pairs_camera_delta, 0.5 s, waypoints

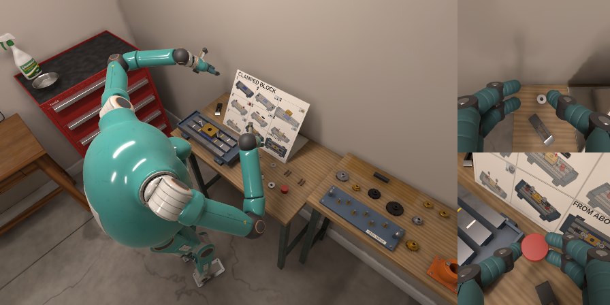R 103 -46 1245, 14 -4 99, 99 -1 -14, 24, tips 0 -21 145, 12 21 146, -12 20 146. L -75 -422 1431, 60 5 80, 66 54 -53, 30, tips 0 24 145, 12 -23 146, -12 -23 146. Base. Camera 1066, -11 -62 -78

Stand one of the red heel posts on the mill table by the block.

R: position x=-107 y=-26 z=+39 rotation rx=+0.1 ry=-2.6 rz=-3.1 grip=-14 thumb thumb_x=+0 thumb_y=+14 thumb_z=-5 index index_x=+0 index_y=-12 index_z=-4 middle middle_x=+0 middle_y=-10 middle_z=-3 | L: position x=+0 y=+0 z=+0 grip=+1 thumb thumb_x=+0 thumb_y=+0 thumb_z=+0 index index_x=+0 index_y=+0 index_z=+0 middle middle_x=+0 middle_y=+0 middle_z=+0 | base forward=+0 left=+0 turn_left=+0.0
